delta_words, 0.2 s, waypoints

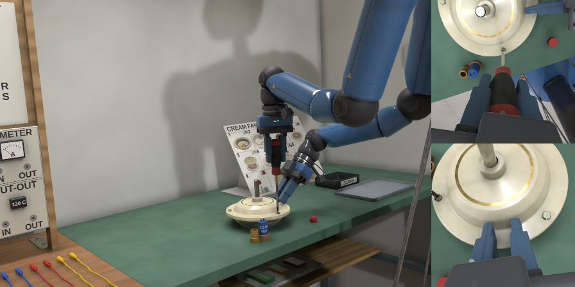R 179 374 1397, -60 74 -31, -46 0 89, 20. L 157 228 1291, -1 100 0, 99 1 11, 30. Base. Camera 438, -1 14 99, 100 6 0

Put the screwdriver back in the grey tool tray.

R down 3 tipaway 0 L right 1 cw 26 close 30 B500500500
